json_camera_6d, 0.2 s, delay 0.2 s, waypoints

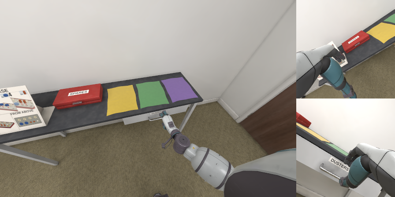R 115 170 809, -16 6 99, -19 -98 3, 51, tips 21 23 153, 30 96 155, 6 94 154. L -614 167 350, 0 67 75, 24 72 -65, 119, tips 21 13 152, 30 -130 154, 6 -130 154. Base. Head -14 48. Camera 1486, 0 -67 -74
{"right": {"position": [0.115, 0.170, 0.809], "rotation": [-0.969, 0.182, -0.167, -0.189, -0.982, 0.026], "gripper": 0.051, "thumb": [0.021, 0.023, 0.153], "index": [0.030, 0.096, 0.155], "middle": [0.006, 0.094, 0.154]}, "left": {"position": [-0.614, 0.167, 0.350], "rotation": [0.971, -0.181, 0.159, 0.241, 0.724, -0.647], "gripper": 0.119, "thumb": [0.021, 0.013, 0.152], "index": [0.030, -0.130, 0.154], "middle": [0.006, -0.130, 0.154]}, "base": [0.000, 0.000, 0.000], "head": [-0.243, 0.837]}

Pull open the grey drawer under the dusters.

{"right": {"position": [0.109, 0.177, 0.849], "rotation": [-0.969, 0.183, -0.164, -0.192, -0.981, 0.040], "gripper": 0.035, "thumb": [0.021, 0.031, 0.153], "index": [0.030, 0.086, 0.155], "middle": [0.006, 0.086, 0.155]}, "left": {"position": [-0.614, 0.167, 0.350], "rotation": [0.971, -0.179, 0.161, 0.241, 0.721, -0.650], "gripper": 0.119, "thumb": [0.021, 0.013, 0.152], "index": [0.030, -0.130, 0.154], "middle": [0.006, -0.130, 0.154]}, "base": [0.000, 0.000, 0.000], "head": [-0.243, 0.837]}
